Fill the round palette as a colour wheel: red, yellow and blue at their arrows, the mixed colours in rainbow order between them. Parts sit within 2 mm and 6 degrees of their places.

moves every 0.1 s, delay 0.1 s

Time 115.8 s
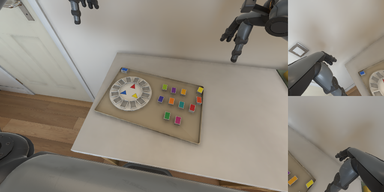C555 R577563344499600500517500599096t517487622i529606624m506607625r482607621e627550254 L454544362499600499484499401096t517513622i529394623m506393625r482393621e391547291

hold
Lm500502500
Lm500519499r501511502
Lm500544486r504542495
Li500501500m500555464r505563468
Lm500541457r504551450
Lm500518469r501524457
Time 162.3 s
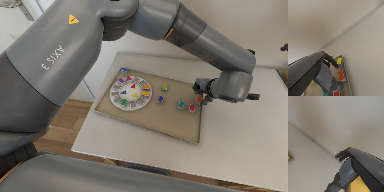C555 R625563329499600500517500599096t517487622i529606623m506607625r482607621e630551222 L564613325499600500496500400027t517483624i526424625m506456575r487460567e486520307

hold
L499506502500500499500
L499511503
L499513502
L499511501
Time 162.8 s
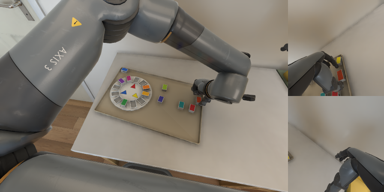C555 R625563329499600500517500599096t517487622i529606623m506607625r482607621e631551222 L563617326500600500496500400027t517483624i526424625m506456575r487460567e487522307

L500508500
L500506500t500498500i500502500
Lt500496500i500504500
Li500504500
L500500500t500496500i500504500
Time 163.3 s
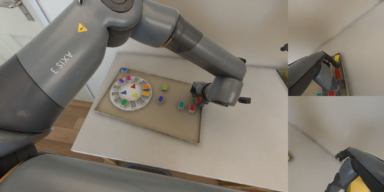C555 R625563329499600500517500599096t517487622i529606623m506607625r482607621e631551222 L563620326500600500496500400022t517480624i526427625m506456575r487460567e488523307

Lt500496500i500504500
Lt500496500i500504500
Lt500496500i500504500
Lt500498499i500502499
L499499500t500496499i500504499m500500497r500500497
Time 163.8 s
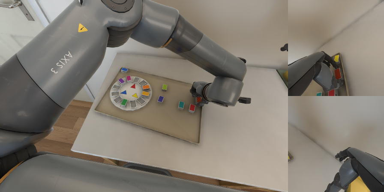C555 R625563329499600500517500599096t517487622i529606623m506607625r482607621e631551222 L563620326500600500496500400018t517477624i526430625m506456575r487460567e488523307

L499492500
L499485500t501494499i500505499m500500497r500500497e496488498
L492481503500502500500m500500497r500500497
L482481508500505500500m500500497r500500497
L468486513500509500500m500500497
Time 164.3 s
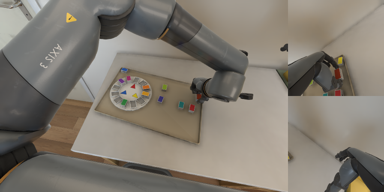C555 R625563329499600500517500599096t517487622i529606623m506607625r482607621e630551222 L559613328500600500492500400017t517477623i526431625m506456570r487460562e482517308

L456492518500512500500
L449496521500514500500m500500498r500499499
L447499522500515500500
L446500523500515501500
L446500523500514501500e443494497
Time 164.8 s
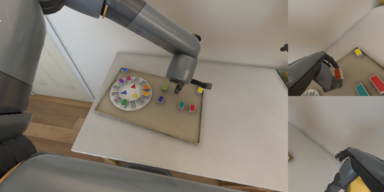C555 R625563329499600500517500599096t517487622i529606623m506607625r482607621e631551222 L532611339500600500466500406017t517477623i526431625m506456567r487459560e452510312

L446500523500514501500e444495492
L446499522500515501500e444498488
L448501521500514500500e448501486
L453503520501512500500
L464504516501510500500
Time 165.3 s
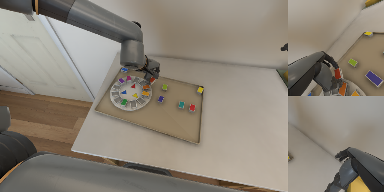C555 R625562329499600500517500599096t517487622i529606623m506607625r482607621e631551222 L504611350500600500443500418017t517477623i526431625m506456567r487459560e424509306

L476505511500507501500
L489507505
L497509501
L500506500500500500500
hold
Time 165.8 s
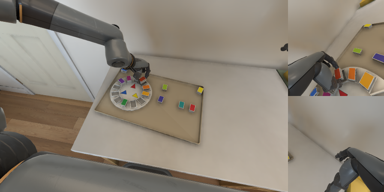C555 R625563329499600500517500599096t517487622i529606623m506607625r482607621e630551222 L498615352500600500438500421017t517477623i526431625m506456567r487459560e419512305

hold
hold
L501501498500499500500
L502503496500497500500
L501503497
L500503499
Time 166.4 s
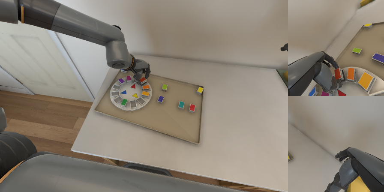C555 R625563329499600500517500599096t517487622i529606623m506607625r482607621e631551222 L498616352500600500440500420017t517477623i526431625m506456567r487459560e420512306

L500504500
L500505500
L500505500
L500505500t501496500i500504500
Lt500499500i500501500
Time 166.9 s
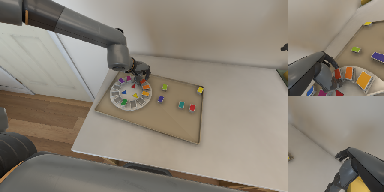C555 R625563329499600500517500599096t517487622i529606623m506607625r482607621e631551222 L498618352500600500440500420017t517477623i526431625m506456567r487459560e420514307

Lt500501500i500499500
Lt500501500
Lt500502500i500498500
Lt500503500i500497500
Lt500504500i500496500
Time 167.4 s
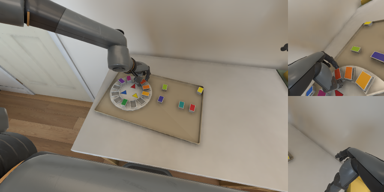C555 R625563329499600500517500599096t517487622i529606623m506607625r482607621e631551222 L498618352500600500440500420020t517478623i526429625m506456567r487459560e420514307

Lt500504500
Lm500500501r500500501
L500500500m500500504r500501504
L500498500m500500506r500501505
L500491500i500499500m500500506r500501504
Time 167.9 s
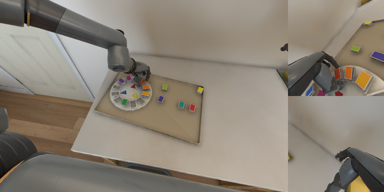C555 R625563329499600500517500599096t517487622i529606623m506607625r482607621e631551222 L498618351500600500440500420025t516482623i526425625m506456571r487460563e420514307

L501483499r500500503
L509482498500499500500m500500502e504489496
L520485496500498500500e514490502
L534491493500496500500e527492508
L547495492500495500500
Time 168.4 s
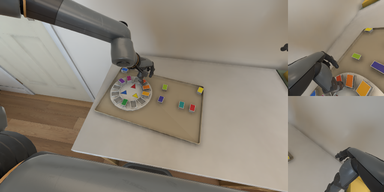C555 R625563329499600500517500599096t517487622i529606623m506607625r482607621e631551222 L507611350500600500443500418026t516483623i526424625m506456574r487460566e426509307

L555498490500495500500
L557499489500494500500
L558500489500494500500e554504509
L558500489500494499500e554506505
L558499489500494499500e553509501
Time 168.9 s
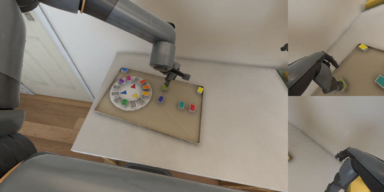C555 R625563329499600500517500599096t517487622i529606623m506607625r482607621e631551222 L538610345499600500452500412026t516483623i526424625m506456575r487460566e454511313

L557500489500495500500e551512498
L555503490500495500500
L550507491500495499500
L538509493501496499500
L525509495501497499500
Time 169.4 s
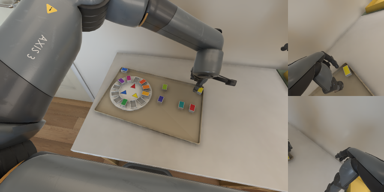C555 R625562329499600500517500599096t517487622i529606623m506607625r482607621e630551222 L565613340499600500461499408026t516483623i526424625m506456575r487460566e479519311

L512505498
hold
hold
hold
hold
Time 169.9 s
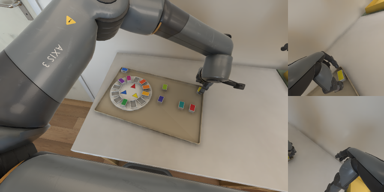C555 R625562329499600500517500599096t517487622i529606623m506607625r482607621e631551222 L569614340500600500462500407026t516483623i526424625m506456575r487460566e482521310

hold
L499505502
L498510504499500501500
L499511502
L499510501
L499508499
